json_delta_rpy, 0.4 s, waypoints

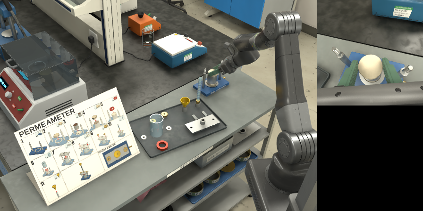R 688 178 100, 41 59 -69, 82 -57 0, 48. Base. Camera -778 572 1140, 76 -6 -65, -7 -100 1

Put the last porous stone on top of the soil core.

{"arm": {"position": {"x": -0.2, "y": -0.9, "z": 0.5}, "grip": 0.54}, "base": {"forward": 0.0, "left": 0.1, "turn_left": 0.0}}
